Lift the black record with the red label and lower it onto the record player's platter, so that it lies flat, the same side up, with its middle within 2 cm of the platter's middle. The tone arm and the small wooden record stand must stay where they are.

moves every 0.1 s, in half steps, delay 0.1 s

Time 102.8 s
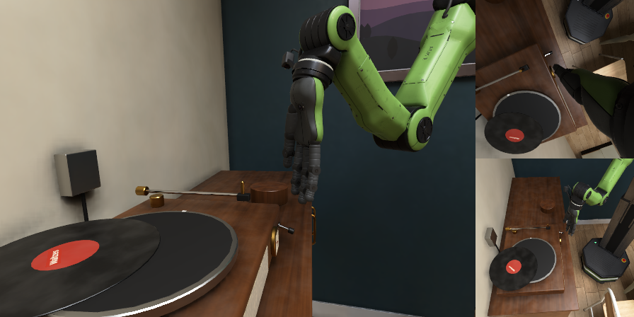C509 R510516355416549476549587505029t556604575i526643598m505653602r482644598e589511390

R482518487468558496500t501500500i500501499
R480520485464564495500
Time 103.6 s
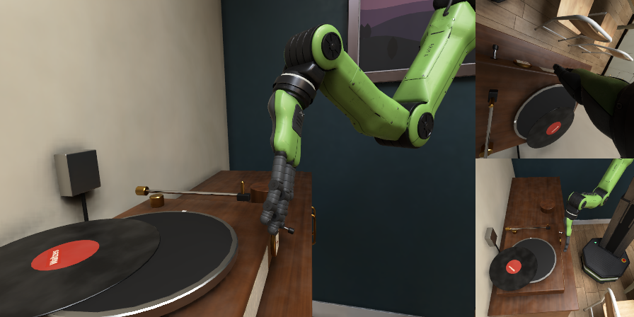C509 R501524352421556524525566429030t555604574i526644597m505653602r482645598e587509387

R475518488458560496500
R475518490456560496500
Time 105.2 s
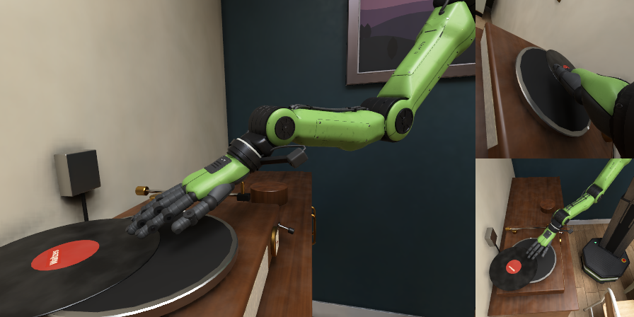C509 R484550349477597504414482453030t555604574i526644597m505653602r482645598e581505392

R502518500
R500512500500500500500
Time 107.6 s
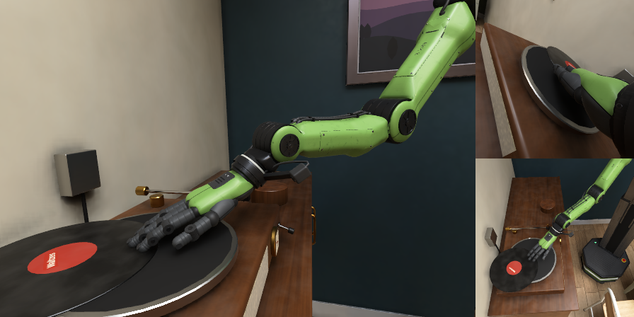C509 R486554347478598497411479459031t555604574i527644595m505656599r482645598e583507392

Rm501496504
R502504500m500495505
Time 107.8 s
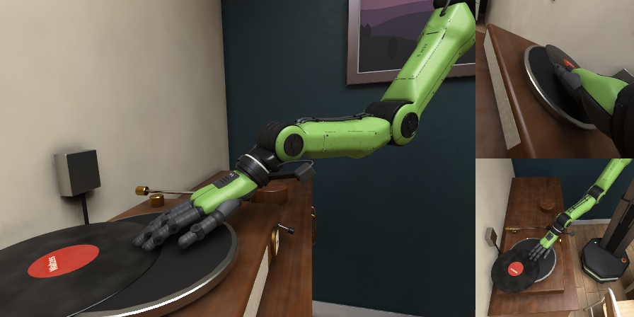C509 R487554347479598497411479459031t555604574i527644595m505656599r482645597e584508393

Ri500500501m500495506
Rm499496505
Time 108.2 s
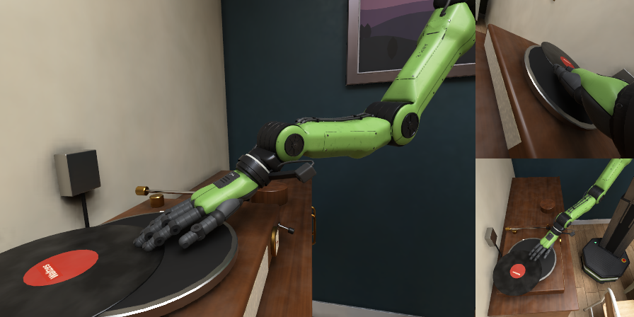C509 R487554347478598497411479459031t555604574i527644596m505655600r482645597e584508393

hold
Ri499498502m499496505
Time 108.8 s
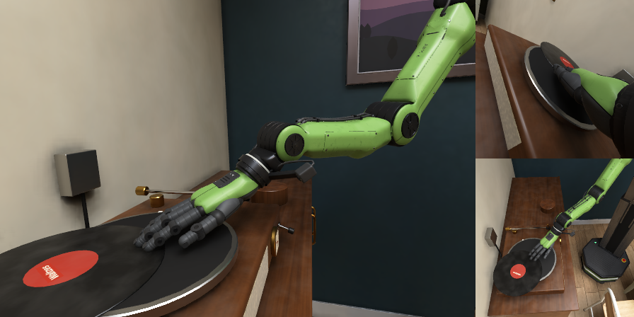C509 R487554347478598497412479458030t555604574i526644597m504654601r482645597e584508393

R504514499497504494500i500499501m500494507
R506516501497504494500i500498502
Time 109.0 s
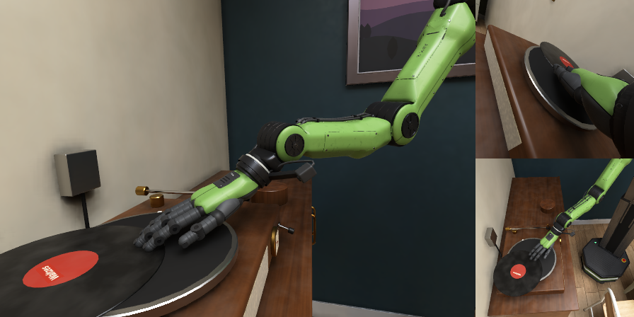C509 R487554346478598496411479459030t555604574i526644596m505654601r482645597e584508393

R507516505499504494500i500498502
R512514512m499493508
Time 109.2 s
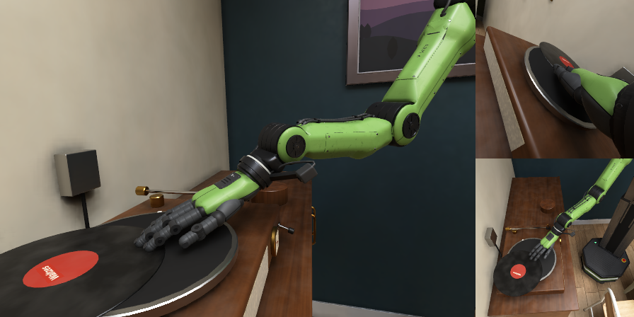C509 R488555346478597495411478461031t555604574i527644596m505655600r482645597e584508393

R520514517i500497503m499492509
R529512522503502494500
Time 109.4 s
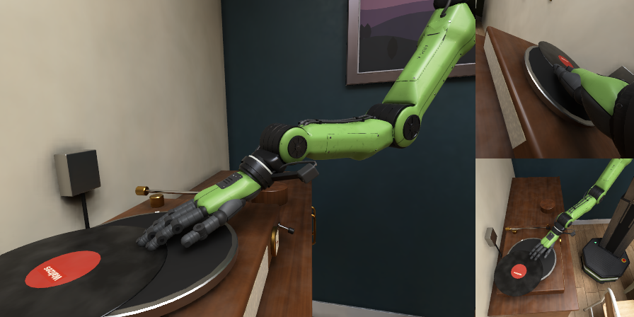C509 R489555347478597495410478461031t555604574i527644596m505655600r482645597e585509393

R535512523i500497504m498492509
R535512523m498492509
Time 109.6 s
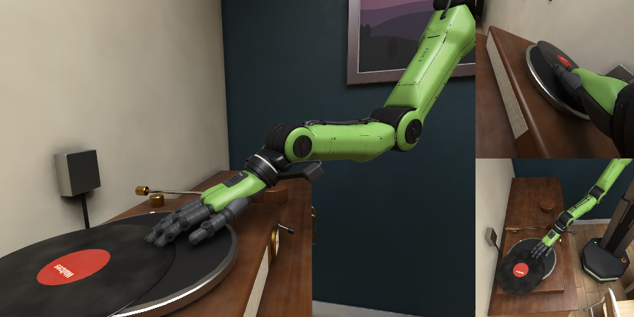C509 R492555350478597495410478462031t555604574i526644596m505655600r482645597e589513396

R532512519
R524512514
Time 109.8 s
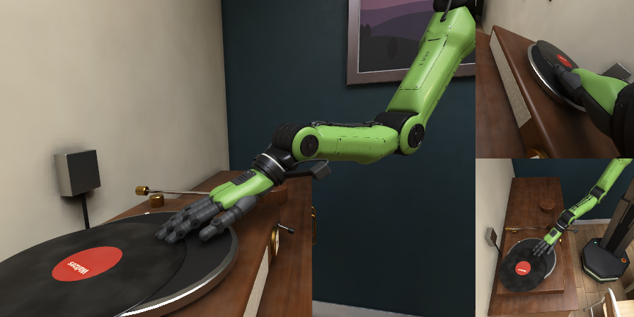C509 R495555351478597495410478462031t555604574i526644597m504655600r482645597e592515398

Ri501497503
hold
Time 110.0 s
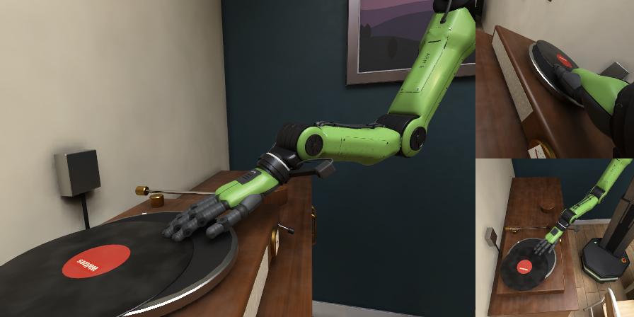C509 R496554352478597495410478462030t555604574i526644597m504655600r482645597e593515399

hold
Rm499492509
R504514503501502492500i502497503
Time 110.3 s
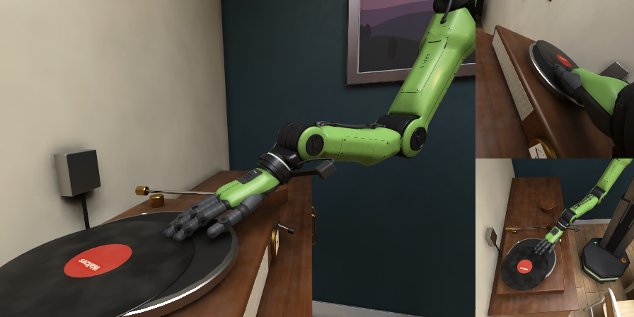C509 R496554352478597495410478462030t555604574i526643597m504655601r482645597e593515399

R506518499498506488500
R508520497494510485500m499492508
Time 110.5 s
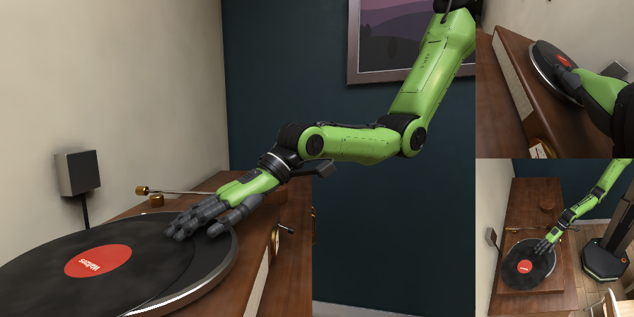C509 R497555352479598494409478464031t555604574i527643596m505655600r482645597e593515399

R511520495492510485500i501497504m498491509
R514520498494510487500
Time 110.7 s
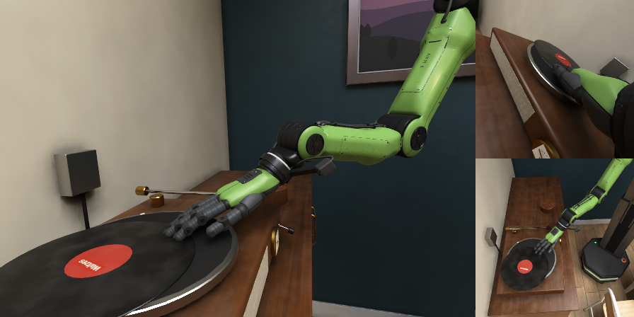C509 R497555351481598491408479468031t555604574i527644596m506656599r482646595e593515399

R523520507m497488512
R534518517501504490500m497487513r500497503
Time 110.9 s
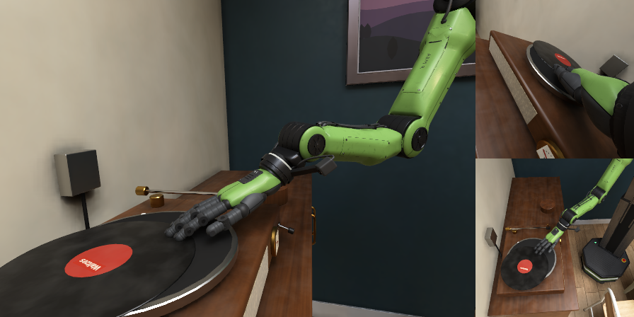C509 R498555351481598489407479470031t555604574i527644596m506656599r482647595e593516399

R541518524r500497504
R543518526503504490500m497487513
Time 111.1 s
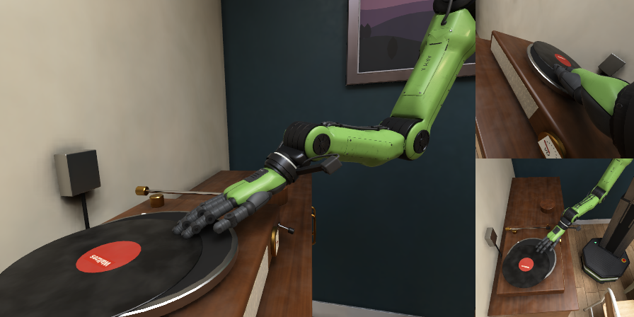C509 R502554353481598489407479471030t555604574i527643597m505655600r482646596e597518402

R541518524m496487513r500497504
R538518519
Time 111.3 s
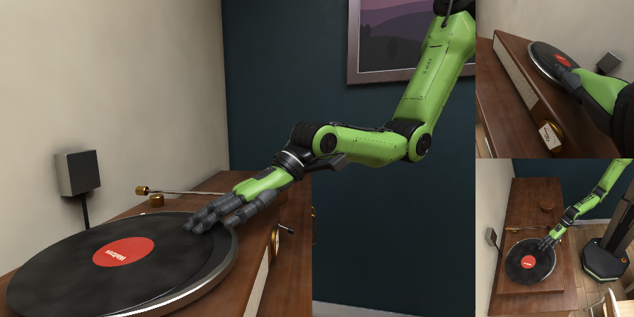C509 R505554356481598489407479471030t555604574i527643598m505655600r482646596e601520405

R532520517m496486513
R525520512i500498502
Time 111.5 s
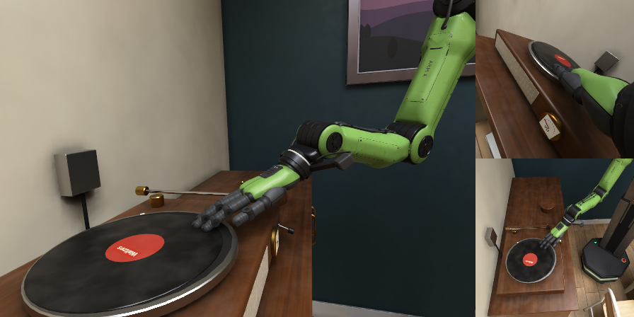C509 R508554357481598489407479471030t555604574i527643598m505654600r482646597e602521406

Rm497486513
R510520501m497486513
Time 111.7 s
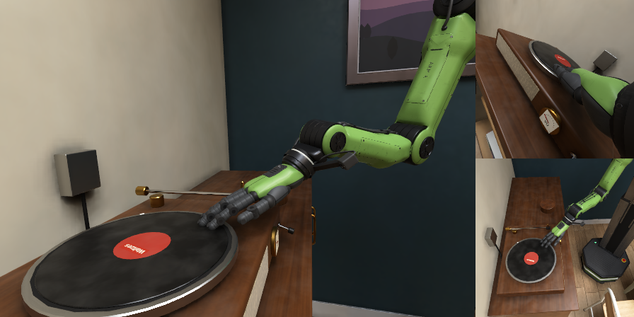C509 R509554358481598489407478471029t555604574i527642598m504654601r482645597e604521408

Ri500499501m497485514
hold
R508518499502504486500
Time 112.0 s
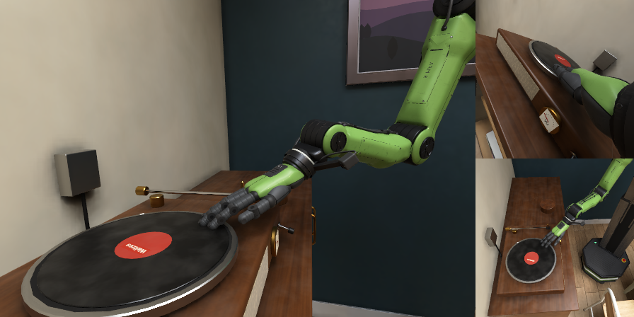C509 R509554359481598489407478471029t555604574i527642598m504654601r482645597e604522408

R510512497505506478500
R513508494506506473500i500500501m497484515
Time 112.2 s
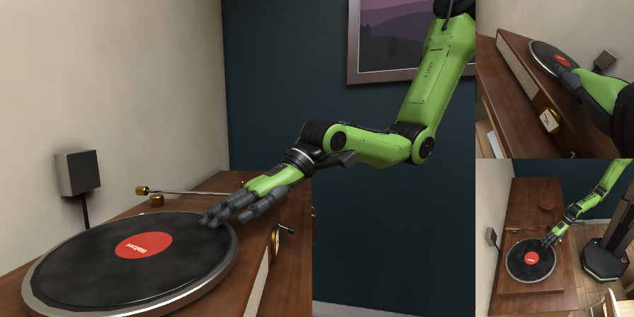C509 R510553359483598490406481473029t555604574i527642598m505654601r482645597e603521407

R513510492505504477500i501500500
R512516489i500500499
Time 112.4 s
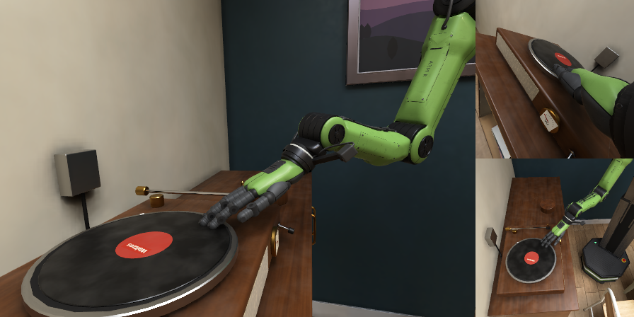C509 R510552358488599491405486473030t555604574i527643598m504654601r482645597e602521406

R514520486504498488500i500499501
R519522480504496488500i500501499
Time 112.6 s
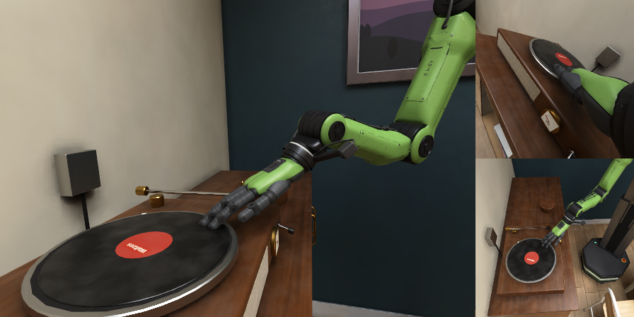C509 R511552357488599491405486473029t555604574i527642598m504654601r482645597e602521405

R520522473504494488500m498484516
R519520466504492488500r501498502
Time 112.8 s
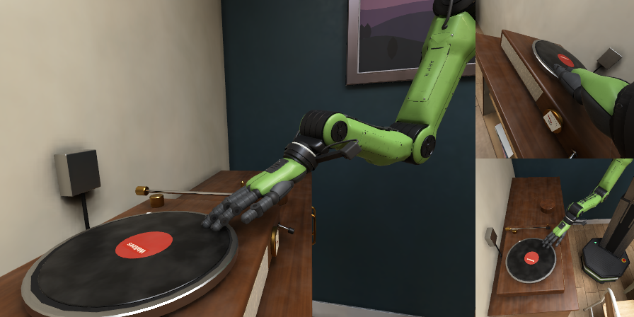C509 R512552355488599491405486471030t555604574i527643597m502654601r482645598e603521404

R515520462504492488500
R514522460502492488500m501483516
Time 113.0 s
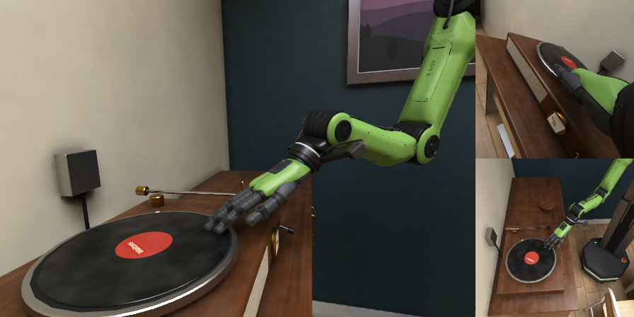C509 R513552352488599491406486468030t555604574i527643597m501654602r483644598e603521402

R509522463502494488500
R507522467504494486500m502484515r500499500
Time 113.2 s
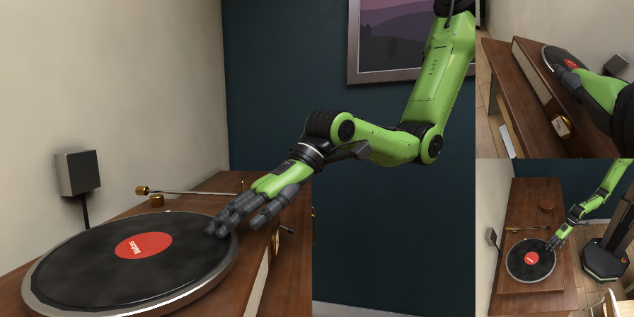C509 R514552349488599490407485466030t555604574i527643597m502653602r483644599e603521400

R506522475m502484514
R505524480504496486500m502484514
